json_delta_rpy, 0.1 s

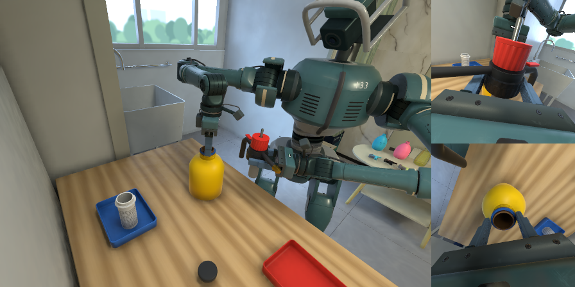R 302 -349 185, 0 -1 -100, 96 28 0, 55. L 290 -201 189, 9 -100 0, -100 -9 0, 66. Base. Camera 851 -161 534, -83 -25 -50, -33 94 7

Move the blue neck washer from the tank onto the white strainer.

{"right": {"grip": 0.47}, "left": {"grip": 0.52}}
